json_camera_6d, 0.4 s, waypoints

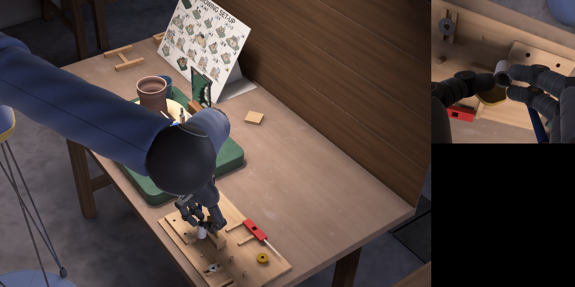R -39 221 1689, 0 75 66, -75 -43 50, 14, tips 0 -21 159, 15 16 160, -15 16 160. Base. Camera 2106, 0 -76 -65
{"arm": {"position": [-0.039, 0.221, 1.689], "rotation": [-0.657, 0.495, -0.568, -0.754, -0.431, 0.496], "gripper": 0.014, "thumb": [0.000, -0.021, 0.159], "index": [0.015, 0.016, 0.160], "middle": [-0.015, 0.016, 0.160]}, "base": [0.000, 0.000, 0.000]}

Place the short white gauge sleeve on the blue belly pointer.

{"arm": {"position": [-0.077, 0.101, 1.595], "rotation": [-0.657, 0.494, -0.569, -0.753, -0.425, 0.502], "gripper": 0.000, "thumb": [0.000, -0.015, 0.156], "index": [0.015, 0.012, 0.158], "middle": [-0.015, 0.011, 0.158]}, "base": [0.000, 0.000, 0.000]}
